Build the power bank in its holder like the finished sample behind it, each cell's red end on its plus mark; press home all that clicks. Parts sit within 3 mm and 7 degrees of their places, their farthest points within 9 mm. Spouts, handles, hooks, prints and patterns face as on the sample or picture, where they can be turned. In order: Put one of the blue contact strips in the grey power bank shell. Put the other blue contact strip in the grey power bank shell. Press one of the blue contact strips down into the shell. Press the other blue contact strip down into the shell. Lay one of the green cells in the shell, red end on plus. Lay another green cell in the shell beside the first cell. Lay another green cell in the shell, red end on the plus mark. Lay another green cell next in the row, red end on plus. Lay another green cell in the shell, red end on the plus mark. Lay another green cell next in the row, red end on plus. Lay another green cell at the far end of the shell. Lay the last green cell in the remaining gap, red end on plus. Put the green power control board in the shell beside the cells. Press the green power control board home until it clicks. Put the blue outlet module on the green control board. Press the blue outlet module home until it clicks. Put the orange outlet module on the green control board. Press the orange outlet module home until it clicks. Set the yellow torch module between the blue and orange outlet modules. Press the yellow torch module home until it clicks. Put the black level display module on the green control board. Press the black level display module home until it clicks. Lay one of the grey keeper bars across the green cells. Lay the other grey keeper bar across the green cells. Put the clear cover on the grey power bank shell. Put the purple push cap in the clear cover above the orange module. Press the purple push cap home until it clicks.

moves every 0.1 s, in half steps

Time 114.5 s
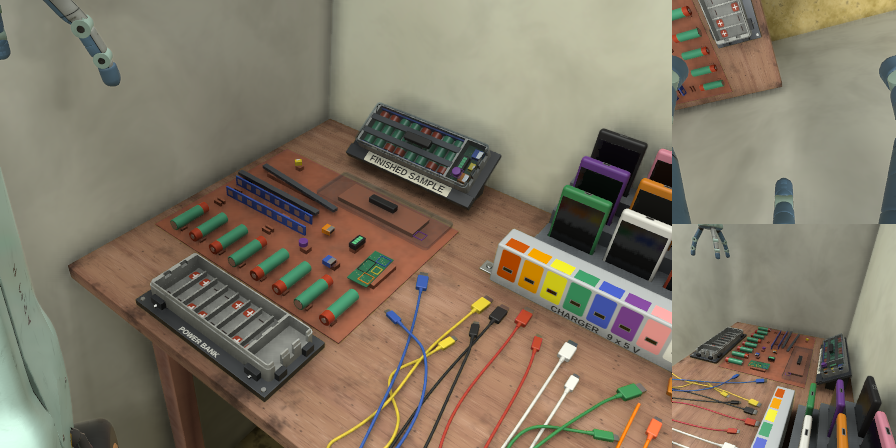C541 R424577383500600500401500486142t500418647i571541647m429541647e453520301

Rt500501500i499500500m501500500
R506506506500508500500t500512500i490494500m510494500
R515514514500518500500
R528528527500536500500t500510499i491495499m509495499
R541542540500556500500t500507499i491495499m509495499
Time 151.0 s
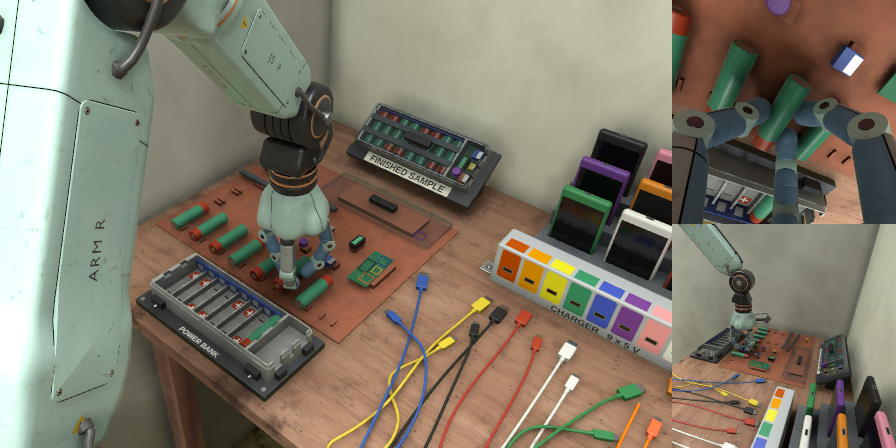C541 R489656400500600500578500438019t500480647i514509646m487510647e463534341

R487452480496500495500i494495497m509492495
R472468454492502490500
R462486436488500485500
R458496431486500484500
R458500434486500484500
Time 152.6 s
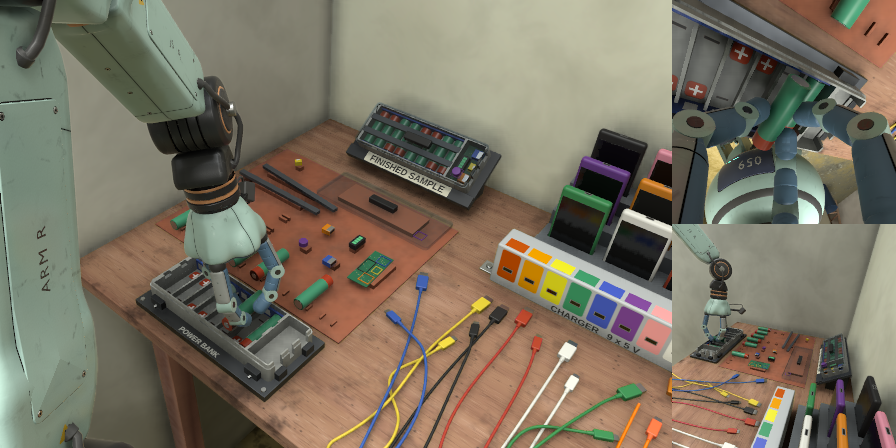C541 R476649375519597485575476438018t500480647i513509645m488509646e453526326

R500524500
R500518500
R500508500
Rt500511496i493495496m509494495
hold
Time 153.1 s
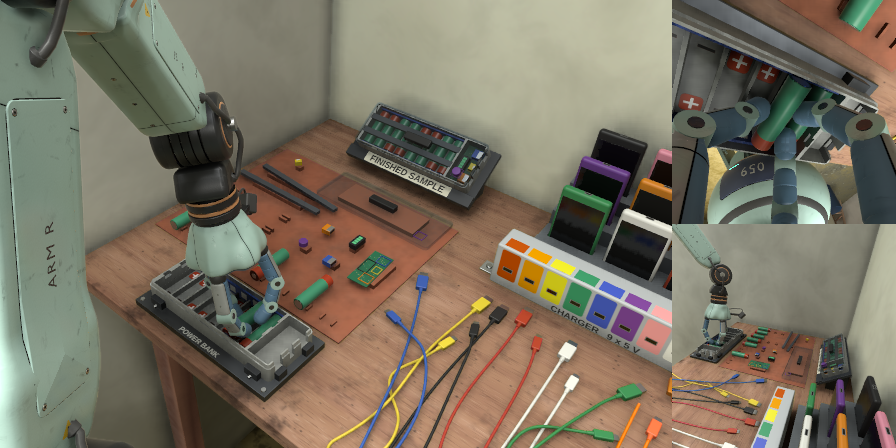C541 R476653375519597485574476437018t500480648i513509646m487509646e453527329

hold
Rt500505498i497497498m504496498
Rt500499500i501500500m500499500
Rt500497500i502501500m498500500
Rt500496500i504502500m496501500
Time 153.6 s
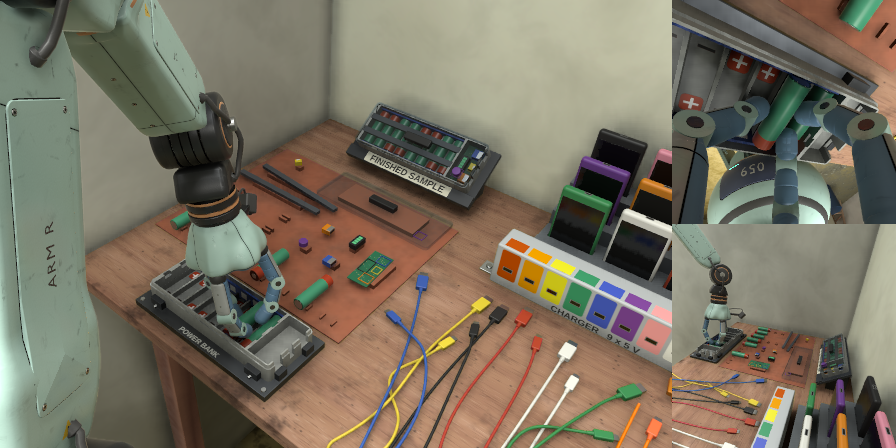C541 R476653375519597485574476437020t500479648i514510646m487510647e453527328

Rt500495499i506503500m492503500
Rt500498499m491503500
Rt500500499m491502500
Ri503500501
R502490501t500501500i503500501m495501501
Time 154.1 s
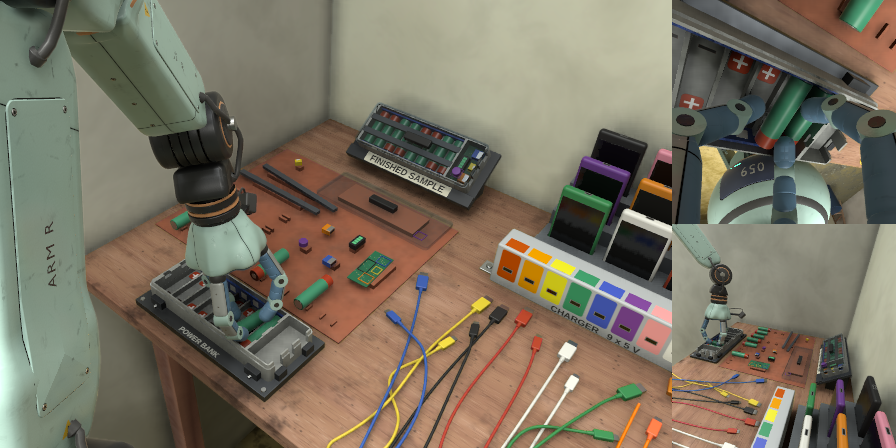C541 R476653375519597485574476437032t500475647i519512646m479513646e453527329

R503470502i503500501
R518464513504500505500i501500500m501500500
R542476531507500511500m503499500
R559494546511498516500i499500500
R566504553514498516500
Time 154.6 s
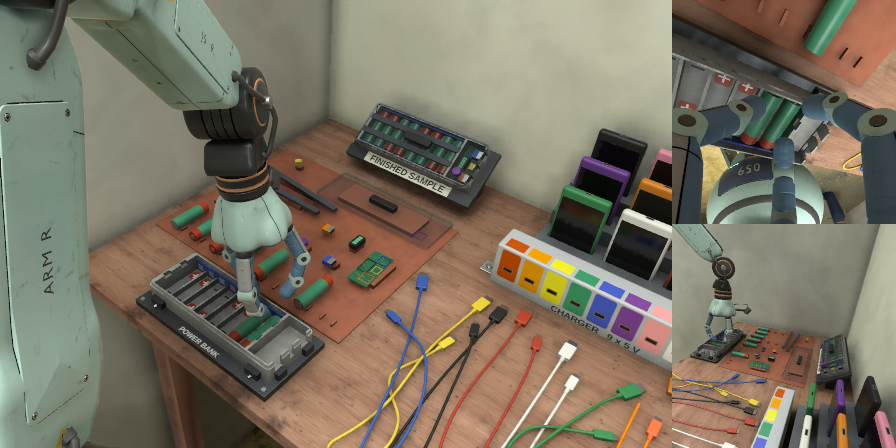C541 R481647380514598488575482436033t500476647i521512646m478513646e455527328

R564506549513498513500
R556506542511496512500
R544506535510498511500
R532504525507500507500
R518502513505498503500
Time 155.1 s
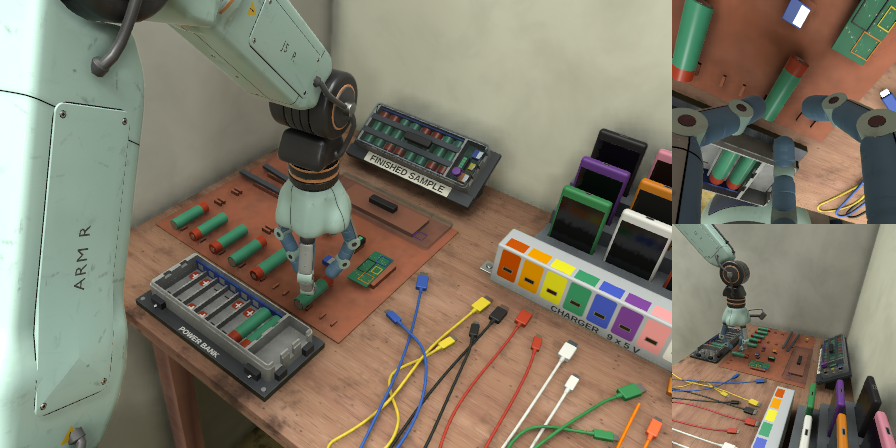C541 R496649392501600499577498437032t500476647i521512647m479512647e463531335

R506500506502498501500
hold
hold
hold
R500508500
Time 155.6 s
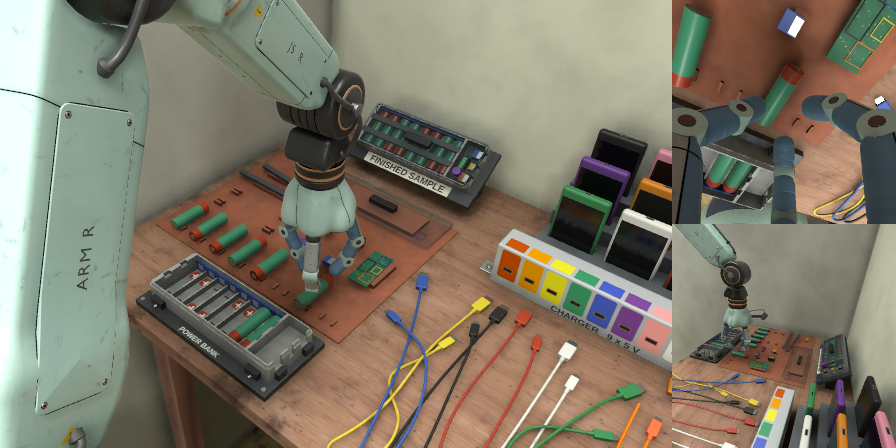C541 R497649394500600500578500437032t500476647i521512647m479512647e464531336

R500518500
R500530500
R500536500
R498532499
R498524499
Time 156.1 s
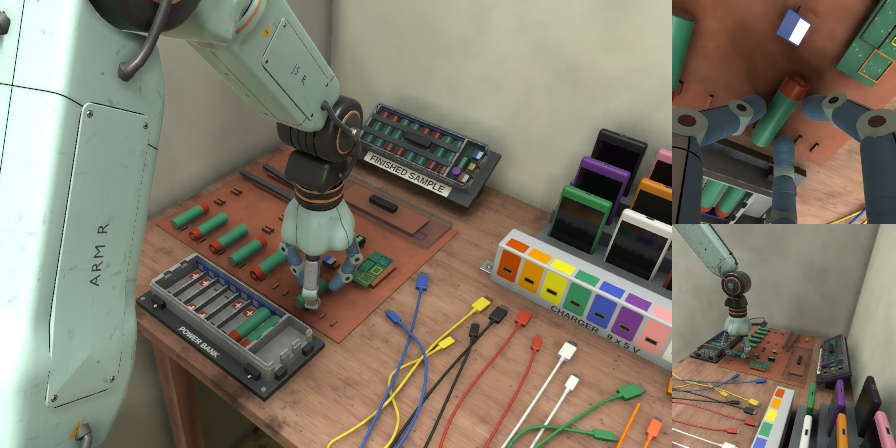C541 R497657394500600500578500437032t500476647i521512647m479512647e465534339

R500512500
hold
hold
Rt500506500i496497500m505497500
Rm509495500
Rt500506500i496497500m504498500
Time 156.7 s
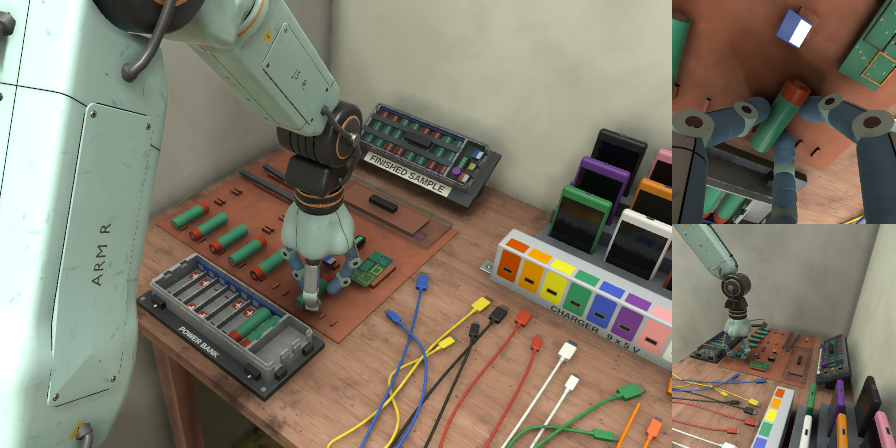C541 R497658394500600500578500437026t500479647i519511647m483511647e466534340

Rt500500499i495497500m502498500
Rt500500499i494497499m500499499
Rt500504499i497499499m503498499
Rt500508498i494497497m507495497
Rt500511496i491494494m511493494
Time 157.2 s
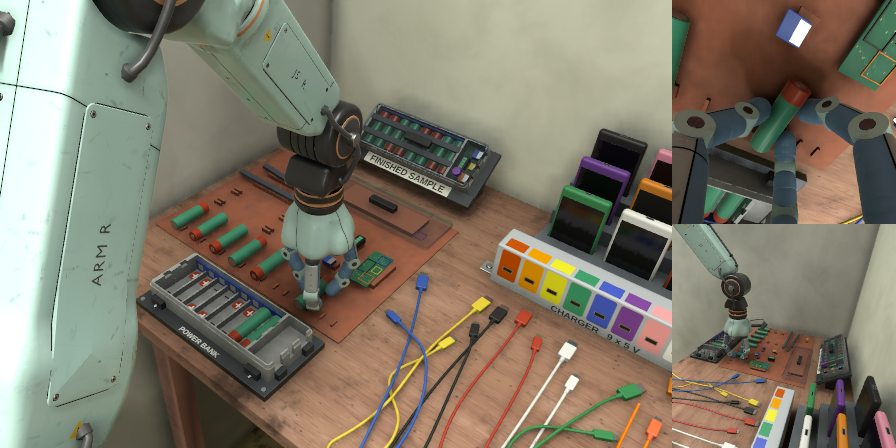C541 R497658394500600500578500437022t500481647i516511647m484511647e466534340

R500498500i490492494
R500490500m510492495
R500478500i492493496
R497460498m508493496
R489450495498500499500
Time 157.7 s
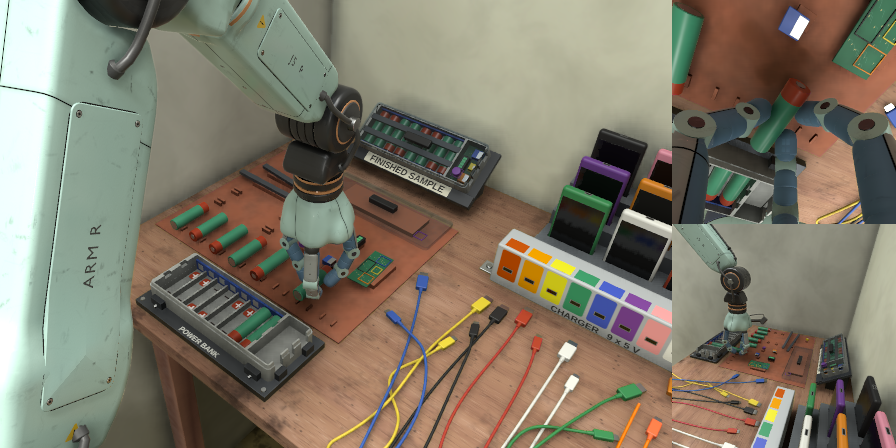C541 R497652393501600500578500437019t500481647i514510646m487510646e464532337

R464460482494500491500
R438480466490500486500
R424492460486500484500
R421500460486500484500
R431502464488500485500
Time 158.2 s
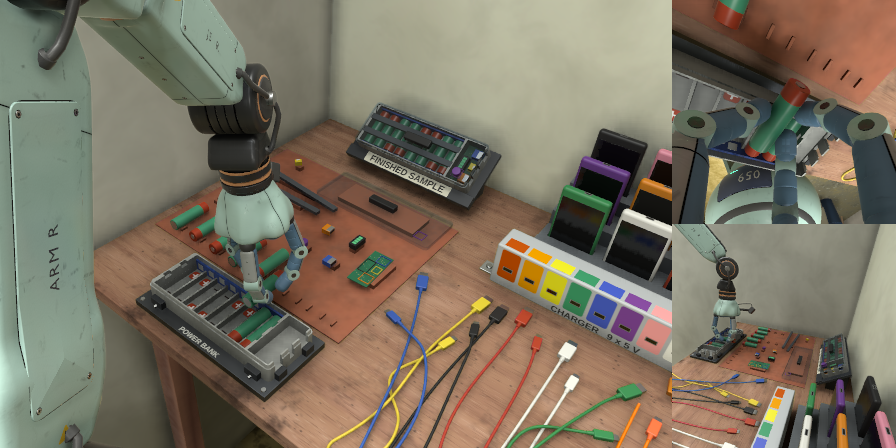C541 R480648384514599490577483439019t500481647i514510646m487510646e455527329

R444502470490502489500
R457502478493502493500
R471500487493500496500
R487500494
R497500498
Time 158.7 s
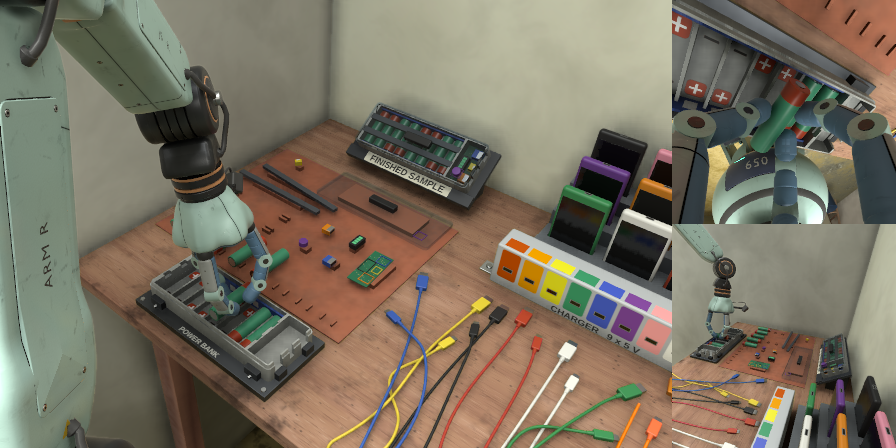C541 R472648379519597485576475439019t500481647i514510646m487510646e452526327

hold
hold
R500510500
R500522500
R499526502
R499524502
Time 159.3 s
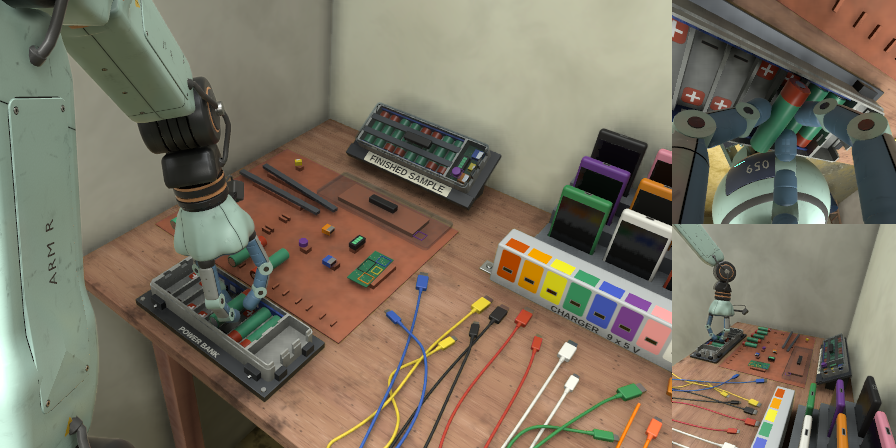C541 R472651379519597485576476439019t500481647i514510646m487510646e452528330

R500514500
hold
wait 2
Rt500508497i494494496m507494496
Rt500503498i499497498m501497498
Rt500497499i505501500m495501500
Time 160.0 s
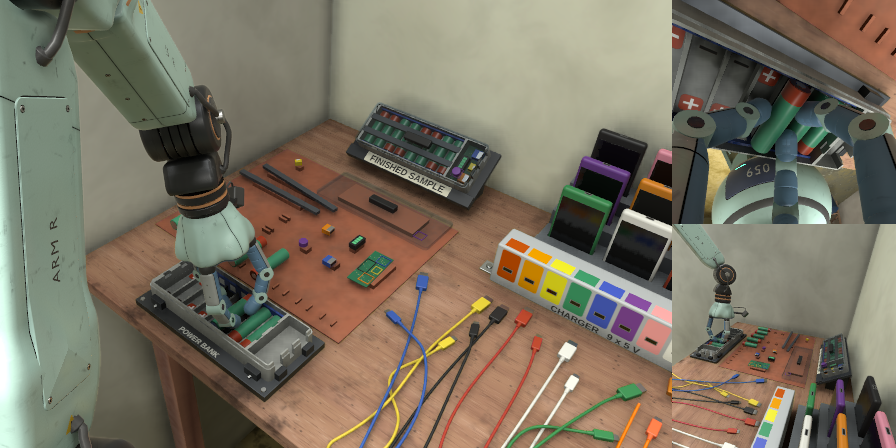C541 R472653379519597485576476439020t500480647i514510646m486510646e452528331

Rt500495500i507502501m493502501
Ri507502501m492502501
Ri507501501m492501501
R500490500i506501501m493501501
R500468504502500501500
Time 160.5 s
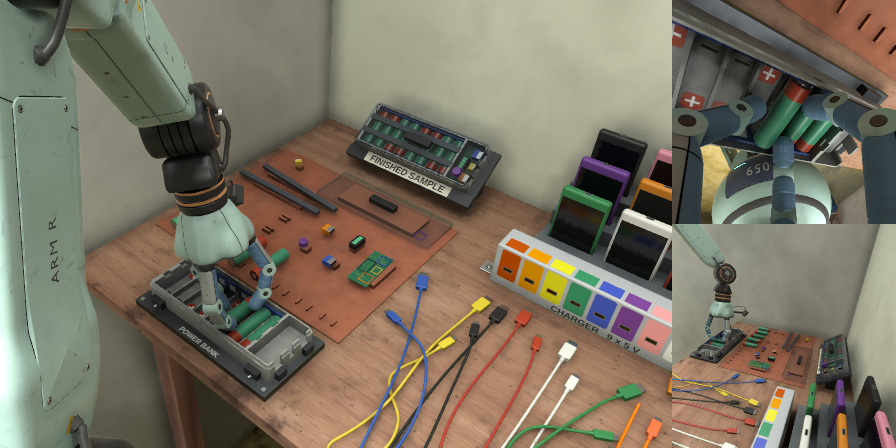C541 R471652379519597485576476439034t500476647i522512647m477512647e452528330

R500462526504500505500i501500501m499500501
R503476560508500510500i498500500m502500500
R506494586510500514500
R505504598512500515500
R505508595514500516500
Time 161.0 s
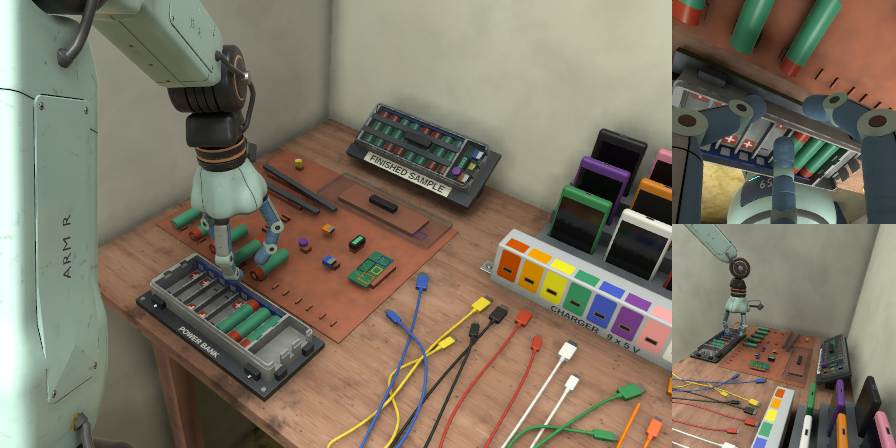C541 R472648396510599492577487438033t500476647i521512647m478512647e454530335

R505508590512500515500
R504506573511500512500
R503504549509500508500
R502502527
R500500512
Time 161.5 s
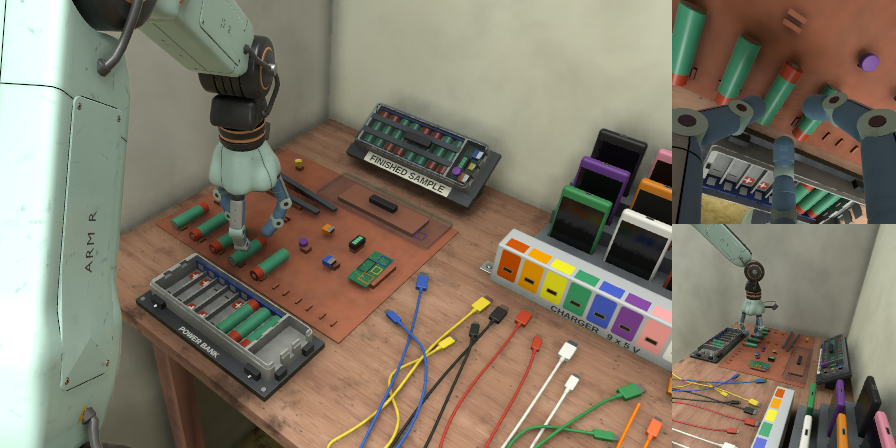C541 R472649414501600499578499437033t500476647i521512647m478512647e457536345

R499500502502500501500
hold
hold
R500508500
R500518500
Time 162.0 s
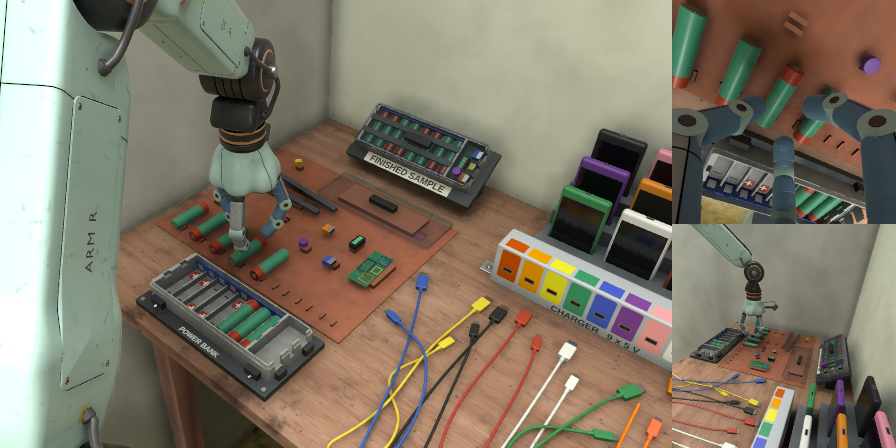C541 R472650414500600500578500437033t500476647i521512647m478512647e457536345

R500530500
R500536500
R500532500
R499522502
R500512500
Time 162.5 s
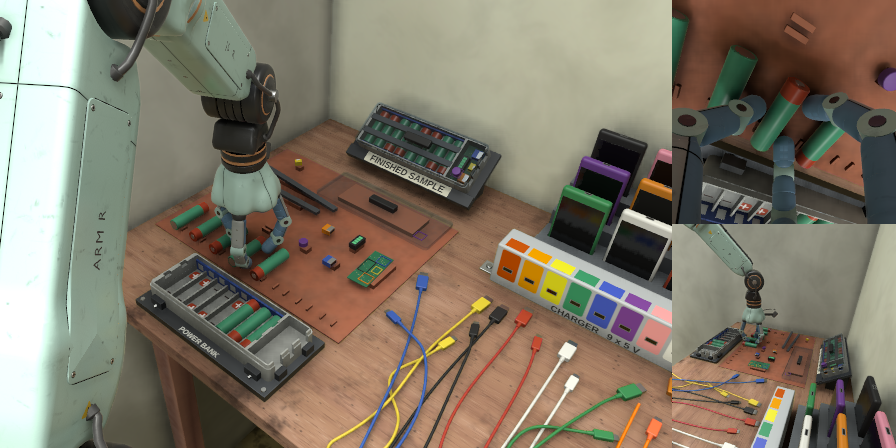C541 R472658414500600500578500437033t500476647i521512647m478512647e458539349

hold
hold
hold
Rt500506500i491495500m509495500
hold
Rt500506500i495497500m505497500
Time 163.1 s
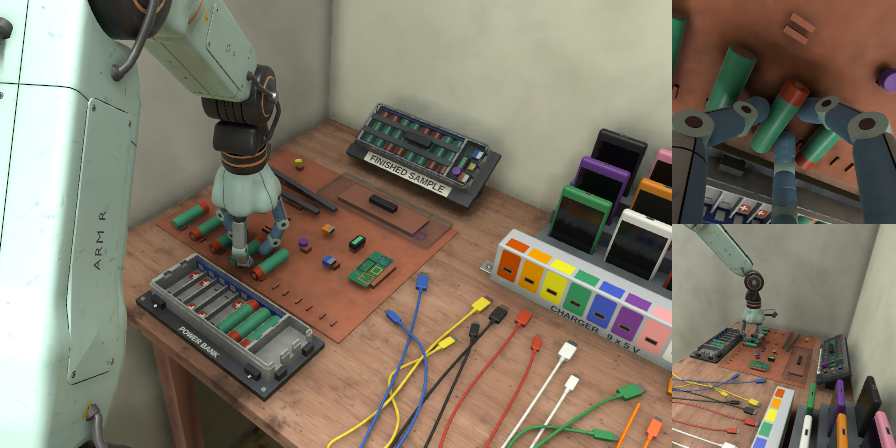C541 R472658414500600500578500437024t500479648i516510648m483510648e458539349

Rt500503499i498498499m503498499
Rt500506497i494495496m506495496
Rt500509496i489493494m511493494
R500494500t500509496i489493494
R500484500t500509496m510493495
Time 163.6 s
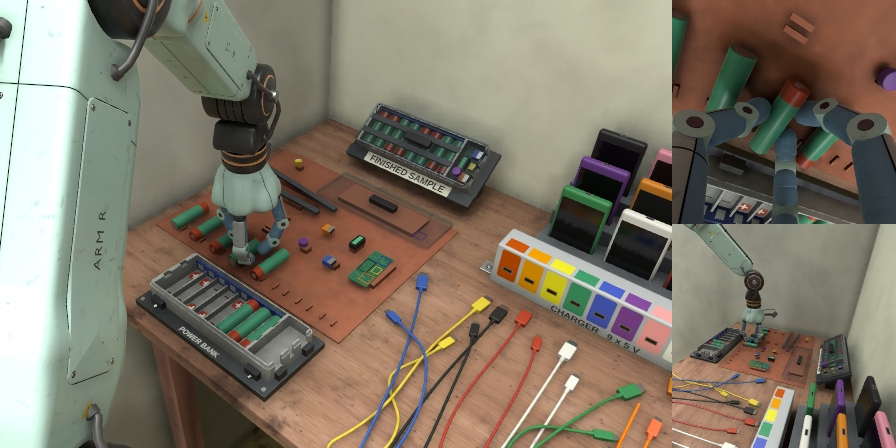C541 R472658414500600500578500437019t500480647i514510646m487509646e458539349

R498468499m508494496
R499454494
R495454474496500495500
R489470442490500489500
R484486419488500485500
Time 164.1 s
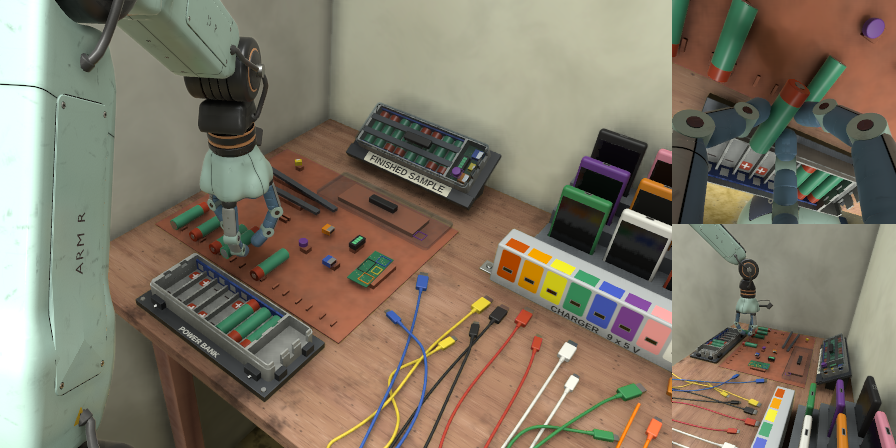C541 R471648407504600497578495437019t500480647i513510646m487509646e456533341

R483496410486500484500i493493496m507493496
R484500412486502484500
R486502423487502487500
R489502442489500491500
R492500460493500493500
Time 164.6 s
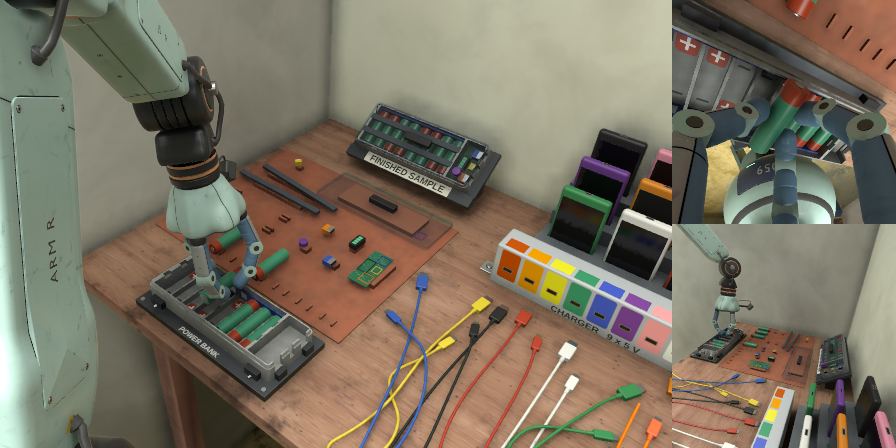C541 R468648385517598486576478439019t500480647i513509646m487509646e452528330

R496500476496500495500
hold
hold
hold
R500510500
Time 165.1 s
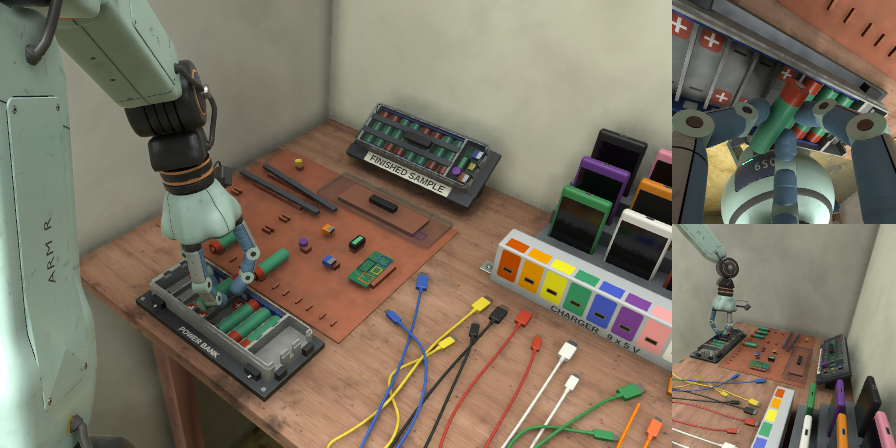C541 R467648383519597485575476439019t500480647i513509646m487509646e451527329

R500522500i494492496m506493496
R500526500
R500524500
R500514500
hold
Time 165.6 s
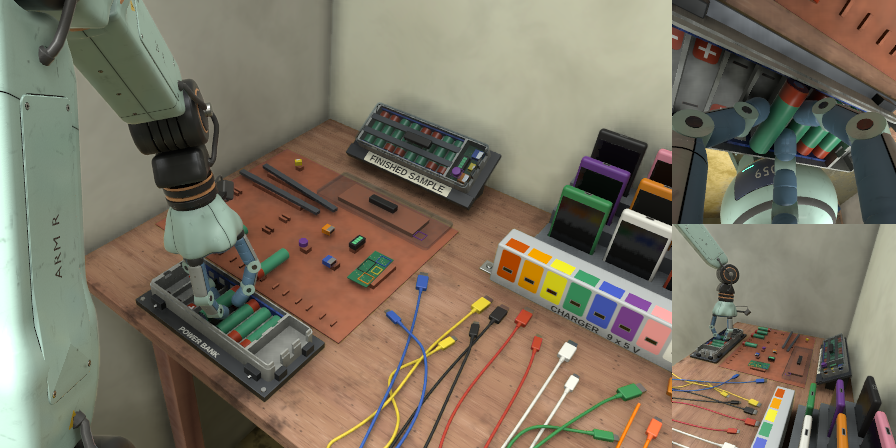C541 R468653383519597485575476439019t500479647i514508646m487509646e452529333

hold
R500502500t500508497i495495497m504495497
Rt500503499i498498499m501498499
Rt500499500i501500500m499500500
Rt500497500i503501500m497501500
Rt500495500i504502500m496502500
hold
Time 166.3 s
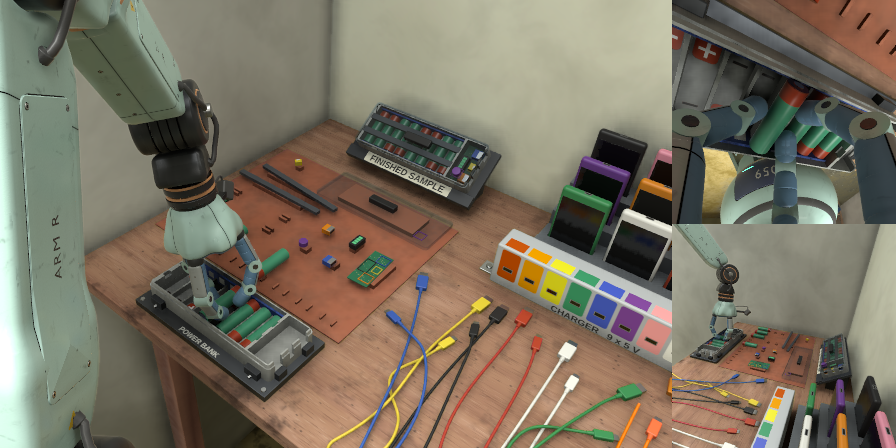C541 R468654383519597485575476439024t500476647i515510646m485510645e452529333

Rt500499500
Ri504501501m497501501
R500496500m497501501
R501478503i504501501m497501501
R505460510502500501500
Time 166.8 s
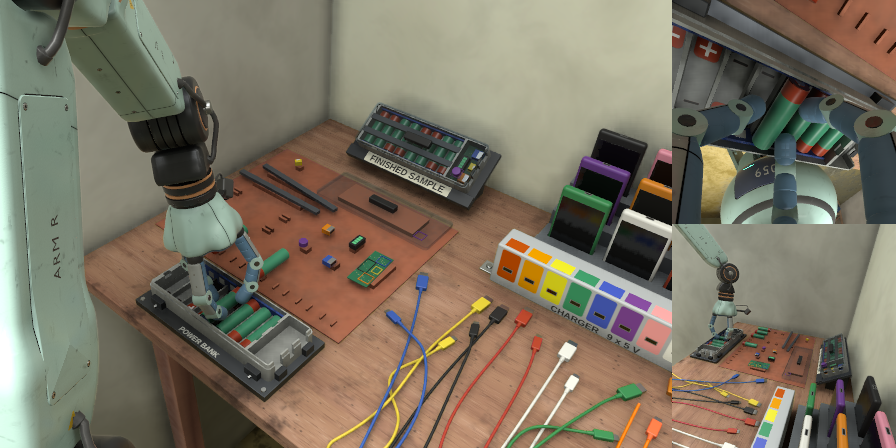C541 R467653383519597485575476439029t500475647i518511646m483511646e451528332

R519468530506500506500m498501500
R533486553510500514500
R540500568512500515500m498500500
R544506570514500516500
R538506564512498515500
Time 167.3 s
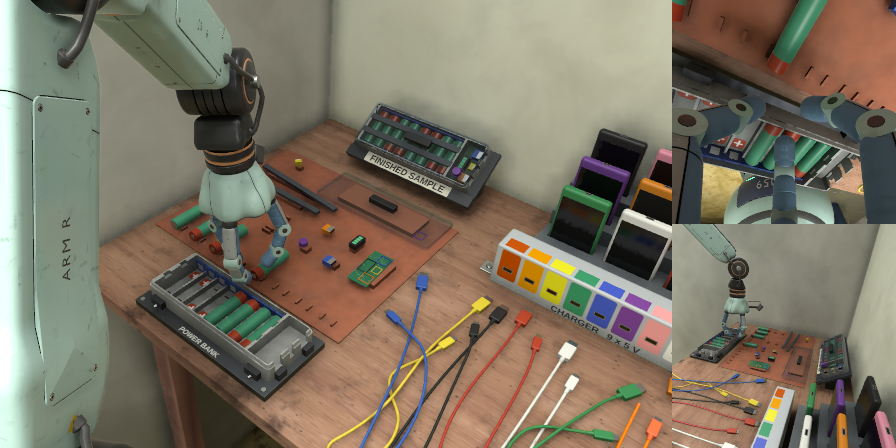C541 R475648397508599494577490437031t500475647i520511646m480512646e456530336

R532506555511498512500t500501499
R522506540509500508500
R517504525506500506500
R507500511
hold
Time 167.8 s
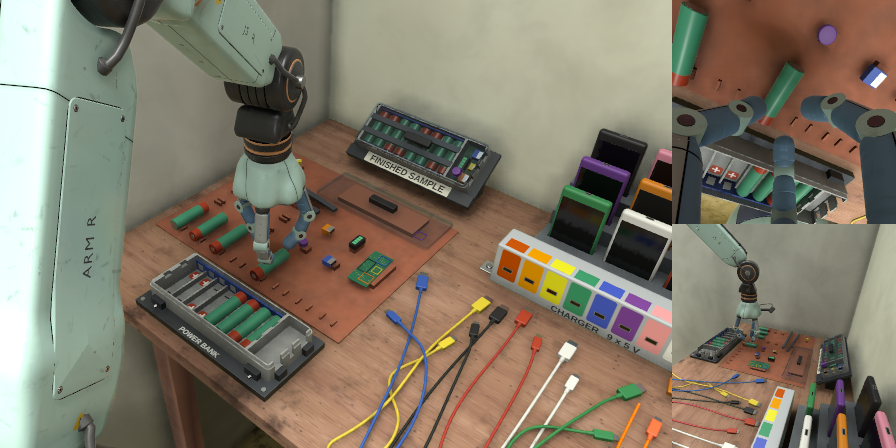C541 R481649407500600500578500437031t500476646i520511646m480512646e460534341

hold
hold
R500510500
R500520500
R500530500
